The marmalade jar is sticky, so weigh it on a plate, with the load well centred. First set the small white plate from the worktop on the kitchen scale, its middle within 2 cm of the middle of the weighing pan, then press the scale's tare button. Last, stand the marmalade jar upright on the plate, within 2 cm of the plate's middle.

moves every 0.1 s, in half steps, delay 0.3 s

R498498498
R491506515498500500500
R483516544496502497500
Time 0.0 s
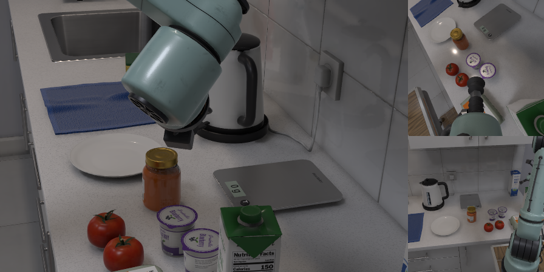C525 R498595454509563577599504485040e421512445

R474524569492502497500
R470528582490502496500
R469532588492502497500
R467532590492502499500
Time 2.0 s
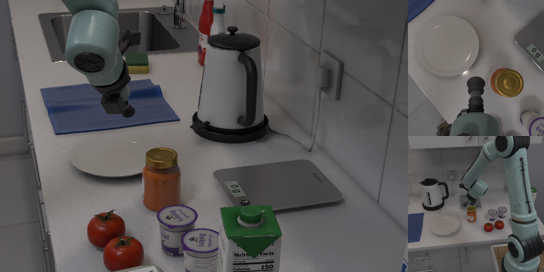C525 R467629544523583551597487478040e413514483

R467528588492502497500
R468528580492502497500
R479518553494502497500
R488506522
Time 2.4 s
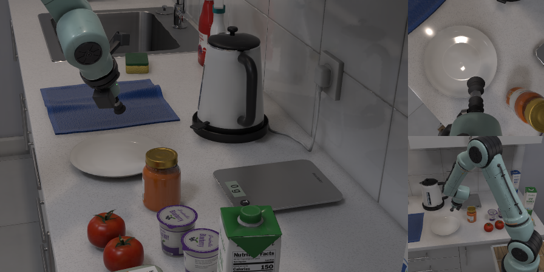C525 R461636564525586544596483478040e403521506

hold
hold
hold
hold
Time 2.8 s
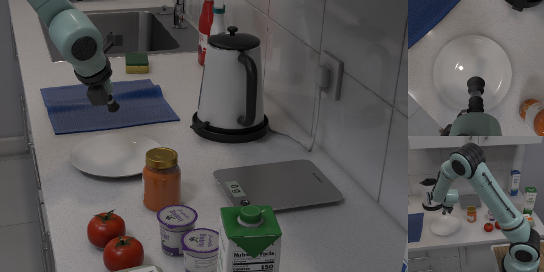C525 R458639572527587542596482477040e396526514

R501496496
R501494494
hold
hold
R499498496
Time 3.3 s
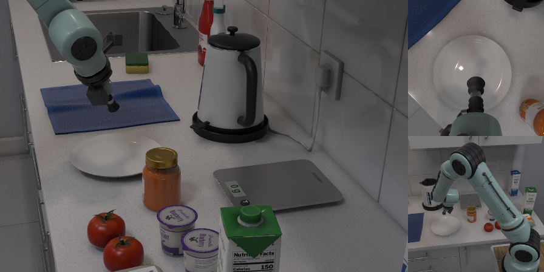C525 R458639572527587542596482477040e396525514

hold
R500502498498500502500
R500522500489500506500
R500544500480500513500
R500558500475500518500
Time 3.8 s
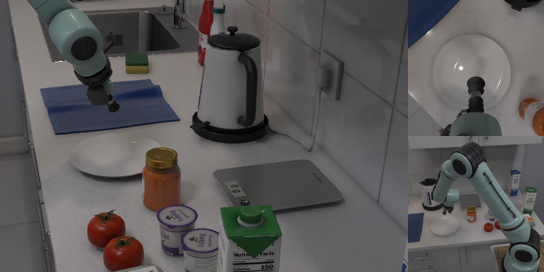C525 R458639571527587541596482477040e397526514

R500562498473500518500
R500562498471500517500
R500560500471500517460e518562552
R500556500473500518500
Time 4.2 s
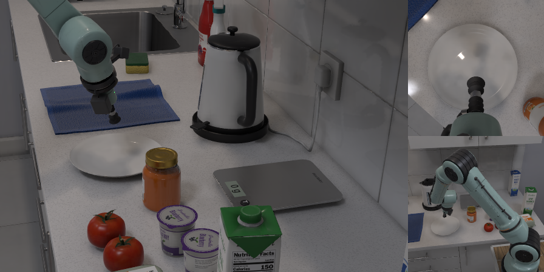C525 R458650572517595527597488480040e396536526

R500552498477500516500
R498540500484500510500
R500526498493500505500
R500522498498500502500
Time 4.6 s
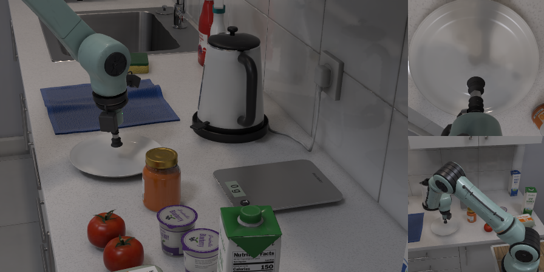C525 R459663572504600506598497481000e400549537

R500518498
R498510500
hold
hold
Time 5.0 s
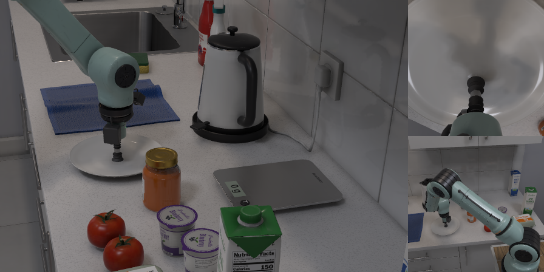C525 R459670572500600500598500481000e402554539

R498496500
R498482498
R503460496
R509444495
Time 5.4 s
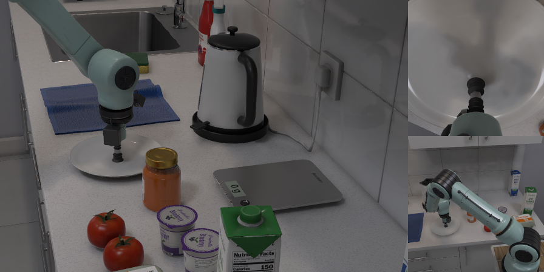C525 R459670572500600500598500481000e402554539

R519440493
R528448490
R519468493
R505488495
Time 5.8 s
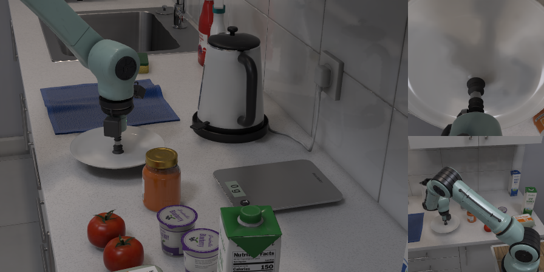C525 R460662572500600500598500482000e401549536

hold
hold
R500496500
hold
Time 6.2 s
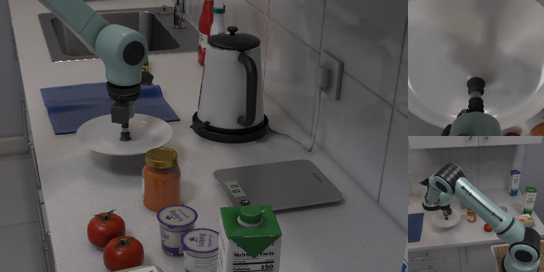C525 R463657571500600500598500482000e402547535

R498478498
R498448498
R505420497
R515404492
R531404485
R552414478
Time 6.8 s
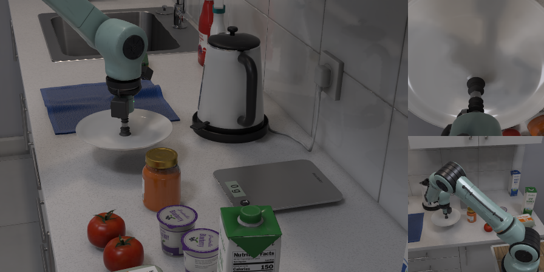C525 R463650571500600500598500482000e400542531

R572434471
R585456466
R591476463
R596492461
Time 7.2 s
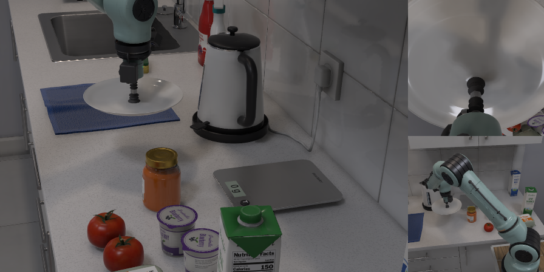C525 R472630567500600500598500482000e404536525

R598504462
R596510461e574532492
R594516461
R595518463
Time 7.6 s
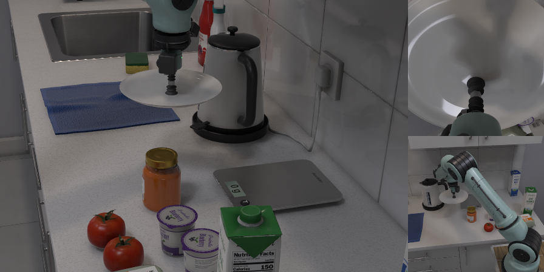C525 R493627560500600500598500482000e417541524

R593524467
R593528467
R590536470
R585548476
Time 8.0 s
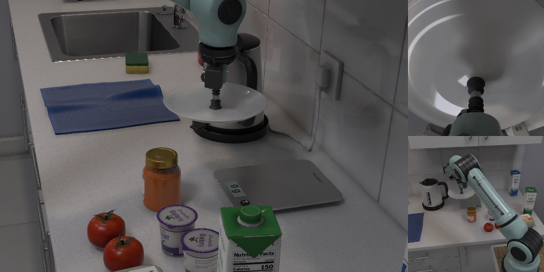C525 R514631552500600500598500482000e434550522

R576562484
R562574494
R548576502
R538570504
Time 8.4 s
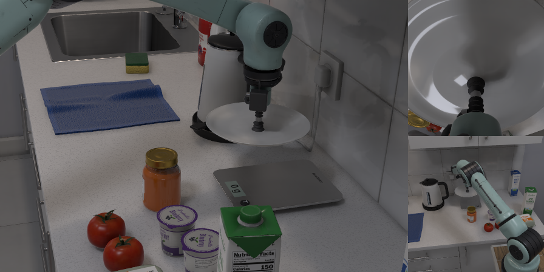C525 R534642546500600500598500482000e451567520

R524558504
R510542502
R502528498
R498520500
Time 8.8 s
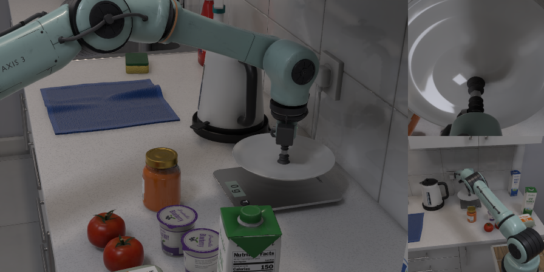C525 R544657546500600500598500482000e459582519

R498512500
hold
hold
R498506500500500500530
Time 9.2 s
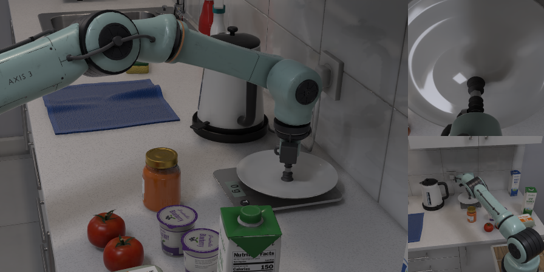C525 R546665547500600500598500482000e461588518

hold
hold
R498504500
hold
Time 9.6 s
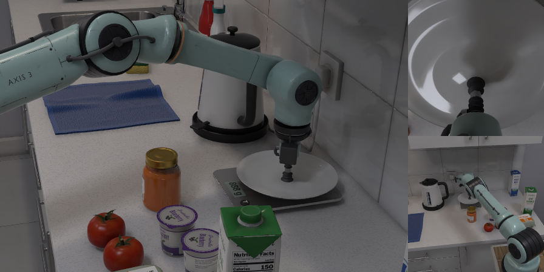C525 R546665547500600500598500482000e461588518

hold
R496490497
R496472499
R493456495500500498500
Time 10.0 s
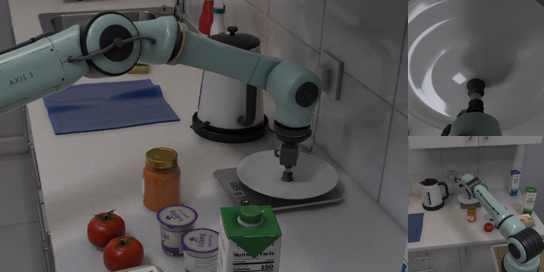C525 R546666547500600500598500482040e461589519

R484446485503500494500
R472452473506500489500
R458466461512500480500
R447480453515500472500
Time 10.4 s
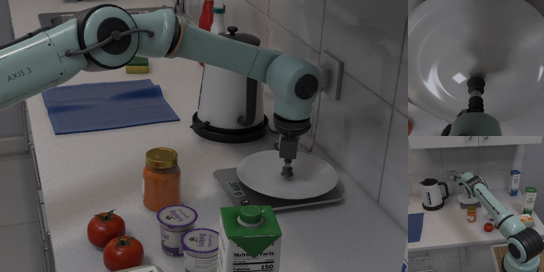C525 R545659546501600501598499482040e458580519

R442486446515500470500
R441490443515500470500
R441490443515500470500
R440492445515500472500
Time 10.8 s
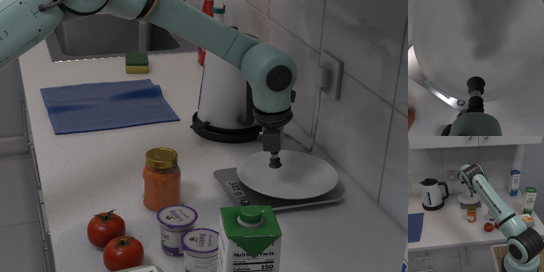C525 R535653538518598510597484481040e444556518

R444492448515500472500
R458492461510500479500
R481494481
hold
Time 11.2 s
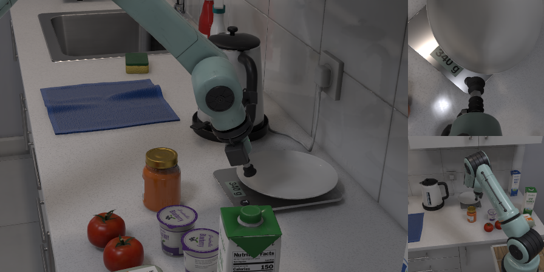C525 R522652526540589521591465478040e438539506

R498498500500500500500
R498498498
hold
R506510501
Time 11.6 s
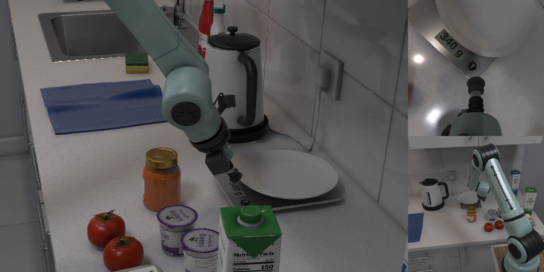C525 R519651523545586523589460477040e438536503

R519530505
R527542509
R525542508
R519536507
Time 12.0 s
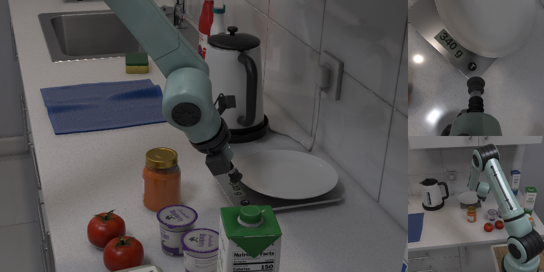C525 R520653523545586523588460477040e441539503

R513528506
R508522503
R502522500
R498514500
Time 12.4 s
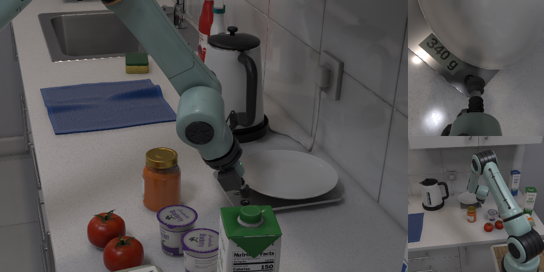C525 R525663526545586523589460477040e447546505

R496506499
hold
hold
R493478491
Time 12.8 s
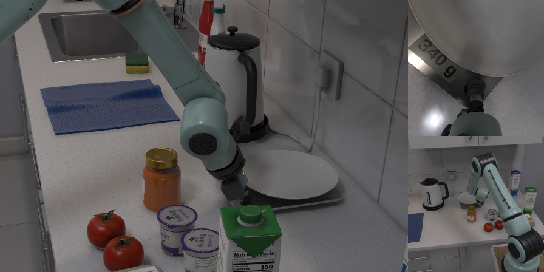C525 R526666526545586523588460477040e449548505

R484452485
R470428487502500500500
R456414495504500503500
R443408499503500505500
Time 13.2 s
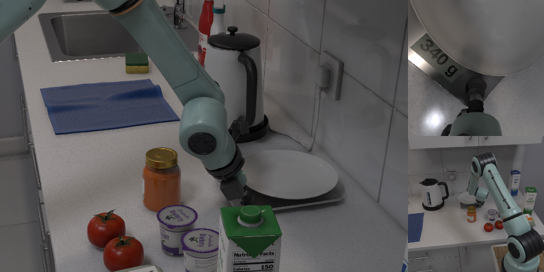C525 R525663525545586523588460477040e446545504

R433412503
R422422505503498505500
R412436506503498507500
R404446506503498505500e415450478
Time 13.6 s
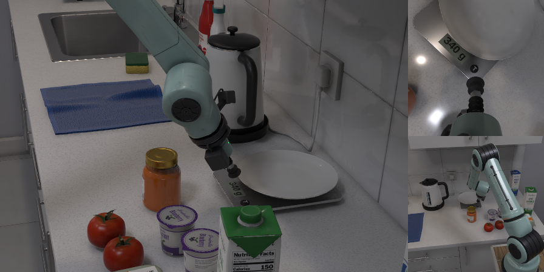C525 R514645525544586525589462476040e430530502

R401456508503498505500e417456474
R410464505e424464479
R422472505501500504500e434474483
R455484503
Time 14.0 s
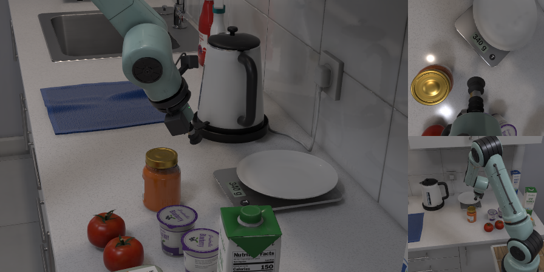C525 R495632527540587528591465477040e411519497

R486494500
hold
R501498496
R500500498500500502500
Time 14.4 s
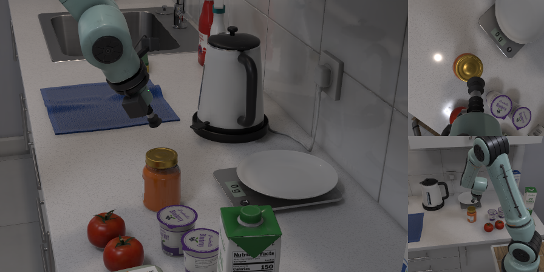C525 R482627528538588529592468476040e402515495

R502512500492500511500
R506524503485500520500
R505528505482500523500
R506528503482500525500
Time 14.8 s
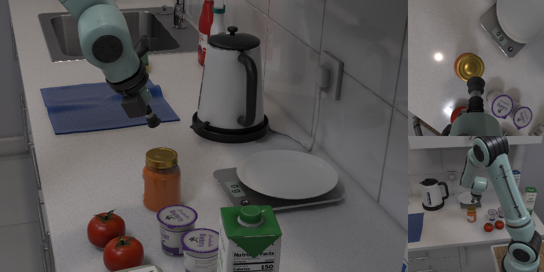C525 R482628528535590527593471477040e403517497

R506528503482500525500
R506530503482500525460
R506530503480500525500
R506528503482500523500
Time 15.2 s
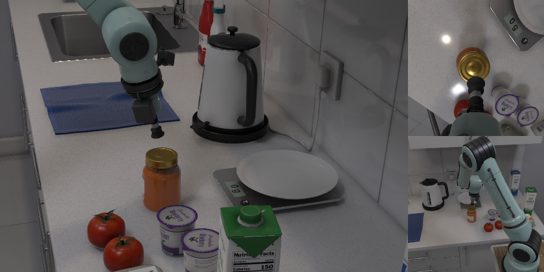C525 R483635529517598513597486480040e407524508

R504524503489500514500
R500520500495500507500
R498518498
R498516498
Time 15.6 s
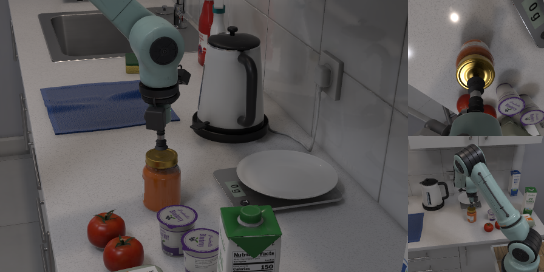C525 R485642531501600501598499481000e414533517

R498508498
hold
hold
R498494498
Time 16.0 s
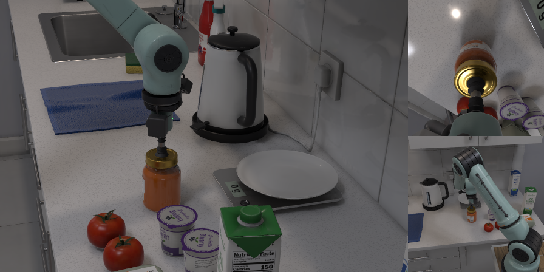C525 R485644531500600500598500481000e415534518

R500480498
R504456499
R510438500
R520434501
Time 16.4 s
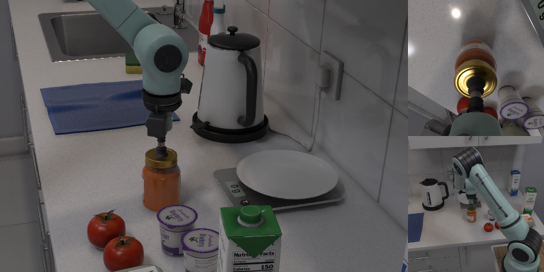C525 R484643531500600500598500481000e414534518

R526440504
R518464503
R506486501
hold
